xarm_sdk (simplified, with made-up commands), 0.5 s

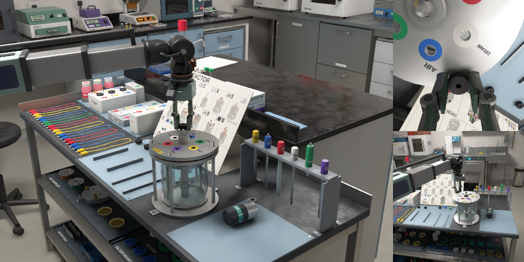R 714 -299 997, 0 0 -100, -63 78 0, 26. Base. Camera -18 -1361 1501, 55 75 -38, 80 -60 -2
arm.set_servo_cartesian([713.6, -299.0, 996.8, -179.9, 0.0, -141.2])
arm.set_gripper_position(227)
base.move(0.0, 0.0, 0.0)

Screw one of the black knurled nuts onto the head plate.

arm.set_servo_cartesian([714.9, -298.9, 996.8, -180.0, 0.1, -215.5])
arm.set_gripper_position(0)
